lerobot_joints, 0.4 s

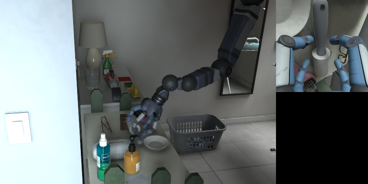R joints -20 18 72 33 -59 35, 505 64 1048, 50 -12 -86, 55 -72 42, 77, tips 0 -36 146, 33 0 146, 0 57 147, -57 0 147. Torso joints 684. Base. Camera 763 1199 1668, -20 -91 -36, -98 21 2
{"j1.pos": -19.9, "j2.pos": 17.6, "j3.pos": 72.2, "j4.pos": 33.5, "j5.pos": -58.8, "j6.pos": 34.8, "grip.pos": 51, "thumb_x.pos": 0.0, "thumb_y.pos": -35.7, "thumb_z.pos": 146.4, "index_x.pos": 33.4, "index_y.pos": 0.0, "index_z.pos": 146.4, "middle_x.pos": 0.0, "middle_y.pos": 56.9, "middle_z.pos": 147.0, "ring_x.pos": -57.0, "ring_y.pos": 0.0, "ring_z.pos": 147.0, "t1.pos": 684.0, "forward.pos": 0.0, "left.pos": 0.0, "turn_left.pos": 0.0}

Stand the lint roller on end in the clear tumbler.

{"j1.pos": -18.0, "j2.pos": 20.6, "j3.pos": 65.3, "j4.pos": 28.4, "j5.pos": -57.9, "j6.pos": 38.5, "grip.pos": 51, "thumb_x.pos": 0.0, "thumb_y.pos": -35.5, "thumb_z.pos": 146.3, "index_x.pos": 33.9, "index_y.pos": 0.0, "index_z.pos": 146.6, "middle_x.pos": 0.0, "middle_y.pos": 56.6, "middle_z.pos": 147.0, "ring_x.pos": -56.7, "ring_y.pos": 0.0, "ring_z.pos": 147.0, "t1.pos": 684.0, "forward.pos": 0.1, "left.pos": -0.1, "turn_left.pos": 0.0}
